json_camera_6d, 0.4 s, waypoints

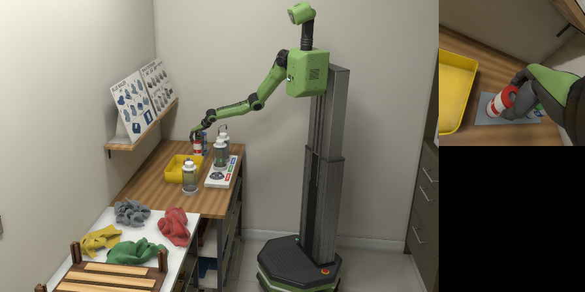R -142 -21 2838, 1 93 36, -85 -19 49, 52, tips 15 10 125, 23 77 126, 6 77 125, -10 40 66. Base. Camera 1141, -1 -93 -37
{"arm": {"position": [-0.142, -0.021, 2.838], "rotation": [-0.527, 0.313, -0.790, -0.850, -0.188, 0.493], "gripper": 0.052, "thumb": [0.015, 0.010, 0.125], "index": [0.023, 0.077, 0.126], "middle": [0.006, 0.077, 0.125], "ring": [-0.010, 0.040, 0.066]}, "base": [0.000, 0.000, 0.000]}

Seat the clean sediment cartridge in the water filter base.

{"arm": {"position": [-0.142, -0.041, 2.826], "rotation": [-0.550, 0.308, -0.777, -0.835, -0.196, 0.513], "gripper": 0.034, "thumb": [0.016, 0.028, 0.123], "index": [0.023, 0.069, 0.124], "middle": [0.006, 0.069, 0.124], "ring": [-0.010, 0.040, 0.063]}, "base": [0.000, 0.000, 0.000]}
